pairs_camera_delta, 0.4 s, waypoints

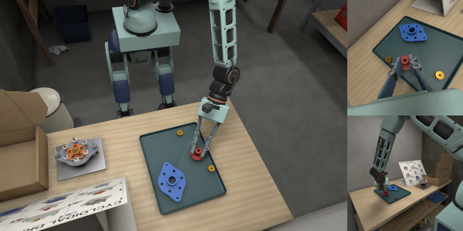R 92 121 832, -29 92 26, -93 -33 14, 23. Base. Camera 806, 8 -55 -83

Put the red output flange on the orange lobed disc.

position x=-48 y=-18 z=-34 rotation rx=-0.4 ry=+1.9 rz=+2.9 grip=-23 | base forward=+0 left=+0 turn_left=+0.0
